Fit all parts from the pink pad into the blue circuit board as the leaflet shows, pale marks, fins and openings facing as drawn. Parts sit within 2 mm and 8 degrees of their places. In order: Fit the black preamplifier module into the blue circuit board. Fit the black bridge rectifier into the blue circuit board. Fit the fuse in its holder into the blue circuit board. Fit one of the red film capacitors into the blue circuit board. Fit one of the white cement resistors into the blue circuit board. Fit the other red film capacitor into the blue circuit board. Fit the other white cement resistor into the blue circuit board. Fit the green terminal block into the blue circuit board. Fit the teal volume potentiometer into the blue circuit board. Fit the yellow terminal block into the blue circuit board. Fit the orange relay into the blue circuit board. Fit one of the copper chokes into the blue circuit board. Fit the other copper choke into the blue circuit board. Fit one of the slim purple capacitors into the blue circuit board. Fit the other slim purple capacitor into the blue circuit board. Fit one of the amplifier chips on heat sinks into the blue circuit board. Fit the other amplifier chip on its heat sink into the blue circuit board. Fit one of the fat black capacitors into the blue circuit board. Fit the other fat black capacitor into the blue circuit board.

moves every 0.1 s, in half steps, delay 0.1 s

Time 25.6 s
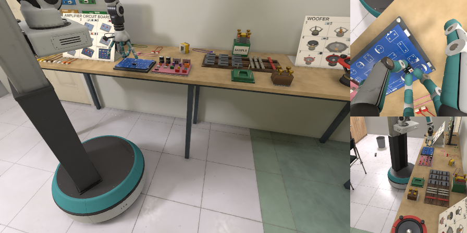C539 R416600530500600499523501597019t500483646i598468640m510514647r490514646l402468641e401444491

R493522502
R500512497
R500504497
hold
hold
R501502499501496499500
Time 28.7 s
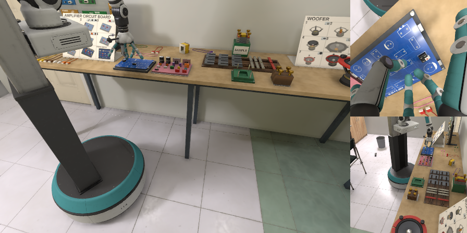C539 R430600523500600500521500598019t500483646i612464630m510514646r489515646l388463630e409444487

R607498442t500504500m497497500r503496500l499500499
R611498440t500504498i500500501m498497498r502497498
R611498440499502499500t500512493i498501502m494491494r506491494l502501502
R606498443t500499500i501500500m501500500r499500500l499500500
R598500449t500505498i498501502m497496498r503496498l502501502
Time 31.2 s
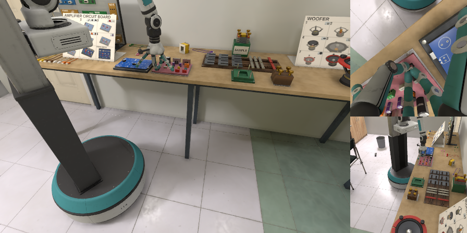C539 R473608501500600500524500597006t500489647i612463629m507508648r493509647l390464632e436454475

Rt500504497i496501504r503497497l501500501
Rt500505497i494502505m496495497r503496497l503501503
Ri494502506l504502503
Ri496501503l504501503
Rl503501502
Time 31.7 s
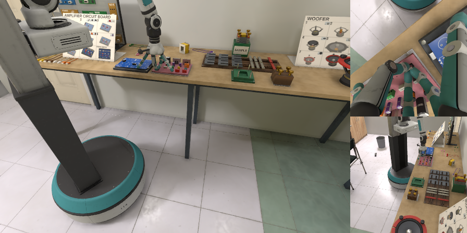C539 R473608501500600500524500597005t500489646i605466636m506508647r493508646l394466635e436454475

Ri499501501l505502504
Ri497501502r504497498l505502504
hold
R500498497
R500492497i497501502r503497498
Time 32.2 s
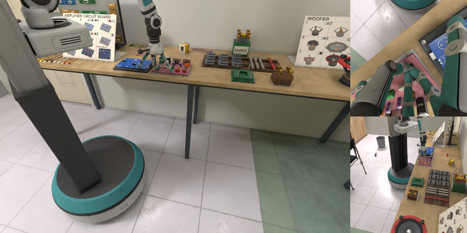C539 R473608501500600500524500597005t500489646i602467638m506508647r493508647l399467639e436454475

R500486497
R499478499
R497470500500498500500
R486458503500488500500
R466452509500474500500
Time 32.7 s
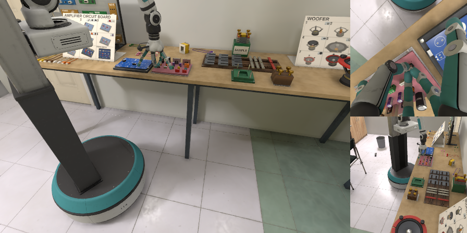C539 R471600501500600500518500598005t500489646i600467640m506508647r493508647l400468639e432449473

R435466519500452500500
R407484528500432500500
R386494536500414500500
R375498539500404500500
R371498540499400501500
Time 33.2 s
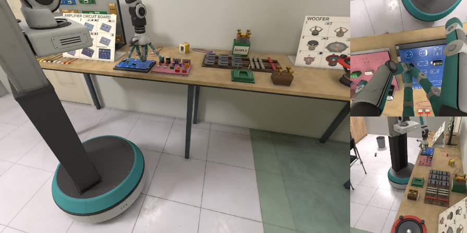C539 R443597510501600499447501585005t500489646i600468640m506508647r493508647l400468639e417441478

R370498539500402503500
R379500537501408501500
R392502533501418501500
R420514523500438503500
R448526514500460503500
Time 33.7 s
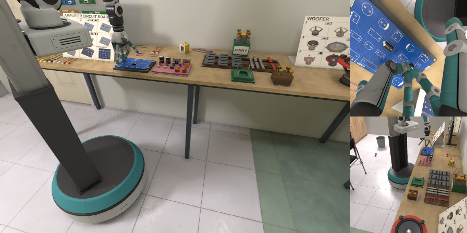C539 R415599519501600499404501528005t500489646i600468640m506508647r493508647l400468639e402440486

R475528506501480501500
R492522500
R500512497
R501504499
hold
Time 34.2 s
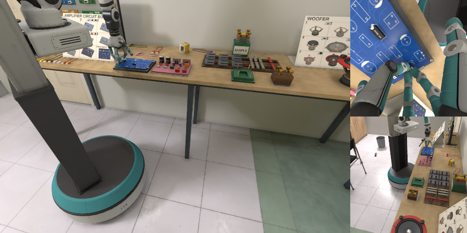C539 R413603520500600500403500523005t500489646i600468640m506508647r493508647l400468639e401444491

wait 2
R500500497
R500502497
R500504497
R500504497
R499504499
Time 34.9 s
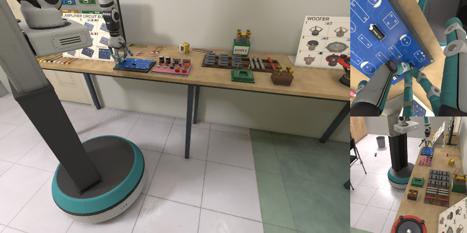C539 R413604520500600500403500523005t500489646i600468640m506508647r493508647l400468639e402444492

R499502499
hold
R501500499
hold
R500498497
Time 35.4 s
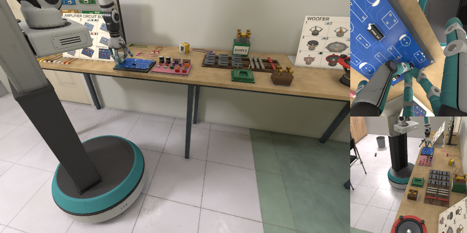C539 R413605520500600500403500523005t500489646i600468640m506508647r493508647l400468639e402445492

hold
R500500497
R500502497t500503499i499500500
R500502497t500501499m499499499r501499499
Rt500499500i501500500m500501500r500501500
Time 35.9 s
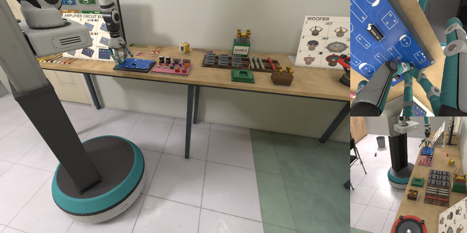C539 R413605520500600500403500523005t500489647i599468640m506508647r493508647l400468639e402445493

Ri501500500m501501500
Rt500499500m501501500r499501500
Rm501501500r499501500
Rt500499500m501502500r499501500
hold
Rr500501500
R500492497m501501501
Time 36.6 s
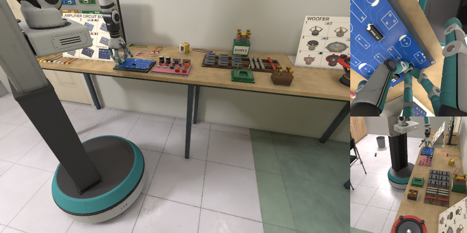C539 R413606520500600500403500523010t500487647i599468640m508510647r492510647l400468639e402445493

R500486497m501501501
R501480499i505498496m501501500l495498497
R501476499i509497493l492497493
R513472495500506500500i509497493m500500499l492497494
R529472489500514500500t500499500i509497493m500501500r500501500
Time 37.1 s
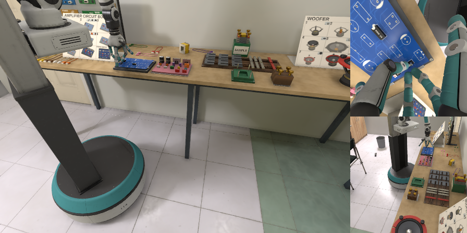C539 R415600520500600500403500526011t500487647i607465634m508511647r492510647l394465635e401442488

R555482480500526500500t500497500i506498495m501502500r499503500
R577492474500538500500l495498495
R600498470500550500500
R614498467500556500500i501500499
R618498463500558500500
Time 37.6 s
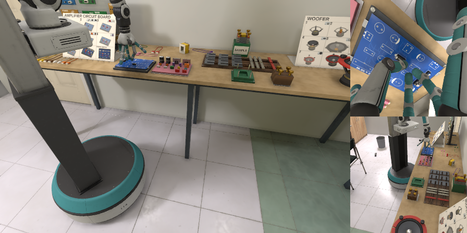C539 R439598513499600500422499563016t500484647i612464630m509513647r491513647l388463630e413442482

R619498461499560499500l499500499
R619498461499560499500i502499498
R619498464500558497500
R619500464500558497500
R619498464499558499500i501500499
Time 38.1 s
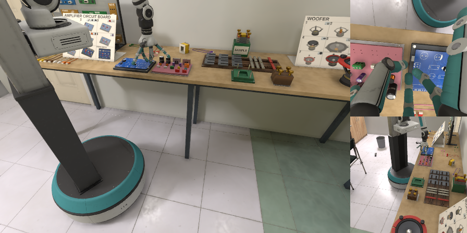C539 R469598504500600500462500592016t500484647i613463629m509513647r491513647l388463629e429447474

R618498463500560500500
R616498464501558499500
R608498467500552497500
R594500470499546499500
R567506478499534499500
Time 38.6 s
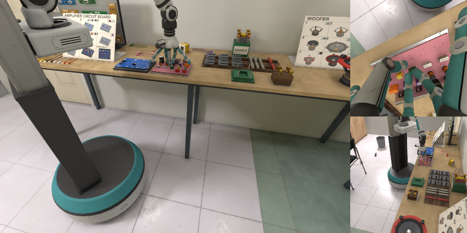C539 R500598494499600500515500599016t500484647i613463629m509513647r491513647l387463629e442455467

R543512486499522499500
R520514494500512497500
R506516497501504499500
R499510499
hold
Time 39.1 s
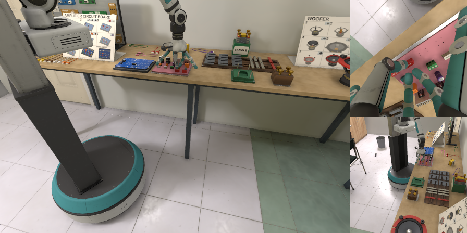C539 R505602493500600500523500597016t500484647i613463629m509513647r491513647l387463629e446460467

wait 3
R497498500
hold
R497498500
hold
hold
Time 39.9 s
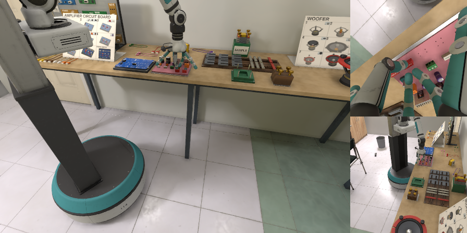C539 R504602494500600500523500597016t500484647i613463629m509513647r491513647l387463629e446460467

hold
R500508497
R500518497
R500520497
R500514500t500502500m499498500r501498500
R499508499t500505500m497496500r503496500
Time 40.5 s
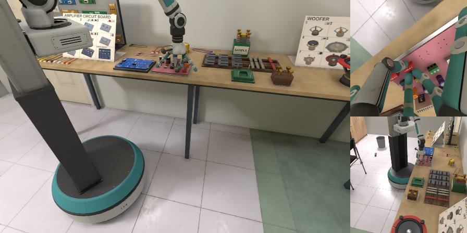C539 R504606493500600500523500597015t500485647i613463629m509512647r491513647l387463629e448463467

R499504499t500505500m497496500r503496500
Rm496495500r503495500
R499500499t500503498i499500501m498497498r501497498l501500501
Rt500505496i495501504m497496496r502496496l504501504
Ri494502505l506502505
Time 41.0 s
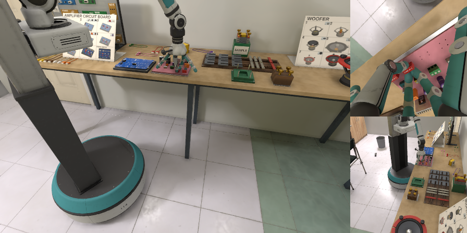C539 R504607493500600500523500597010t500487647i610464631m507510647r492510647l389464631e448463468

Rt500505497i494502505m498497497r502497497l506502505
Rt500504498i494502505r502497499l506502505
R499494499i494502505m499496498r502497499l506502505
R499488499i494502505l506502504
R499482499
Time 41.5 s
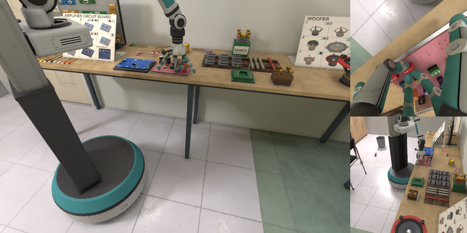C539 R504605493500600500523500597010t500487646i602467638m507510646r493511647l399467638e447462467

R497476500i498501501l503501502
R486470503i501500499l503501502
R469464509
R445470517i498501501
R420484526
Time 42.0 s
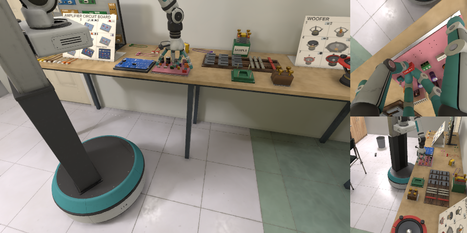C539 R498599496500600500523500597010t500487646i601467638m508510646r493511647l402468640e442455468

R398494533
R386498536
R381498539
R381498539
R385498537
